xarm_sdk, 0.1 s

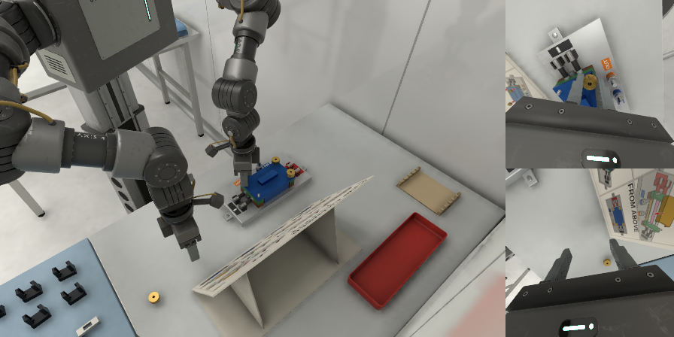R 521 -300 122, 0 0 -100, 87 -49 0, 71. L 503 -33 79, 0 -1 -100, -53 85 0, 23. Base. Camera 873 -543 797, -38 57 -73, 85 53 -2
right.set_servo_cartesian([521.1, -300.2, 122.5, 179.9, 0.0, 60.4])
right.set_gripper_position(547)
left.set_servo_cartesian([503.4, -33.1, 79.2, -179.7, -0.2, -148.0])
left.set_gripper_position(177)
base.move(0.0, 0.0, 0.0)

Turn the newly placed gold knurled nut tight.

right.set_servo_cartesian([520.8, -300.3, 122.5, 179.9, 0.0, 60.4])
left.set_servo_cartesian([502.5, -33.2, 80.0, -179.8, -0.2, -168.1])
left.set_gripper_position(2)
